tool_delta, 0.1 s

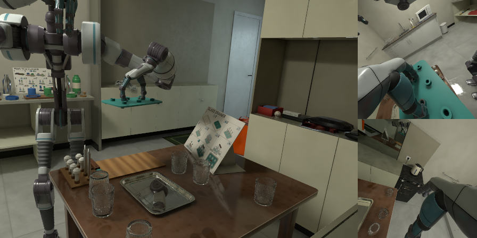R -366 -49 882, 0 100 0, 30 0 -95, 119, tips 21 -14 152, 30 130 154, 6 130 155. L -206 215 1241, -2 100 -1, 72 2 70, 93, tips 21 -2 153, 31 -111 155, 5 -119 154. Base. Camera 572, 2 24 97, 100 -7 0

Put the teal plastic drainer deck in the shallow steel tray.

R500500500 L497499503500500497485t500480500i497509500m503511500 B500500500
